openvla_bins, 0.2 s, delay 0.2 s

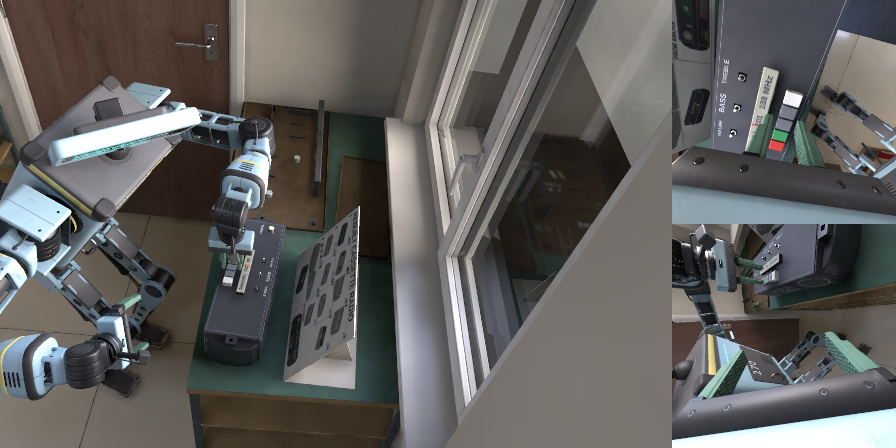R -456 228 1369, 19 -25 95, 7 97 24, 108. L -280 107 1594, -13 65 75, -99 -11 -7, 31. Base. Camera 1461, 13 -65 -75

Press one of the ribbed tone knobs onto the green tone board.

128 128 128 128 128 128 251 139 100 160 132 111 108 80 128 128 128
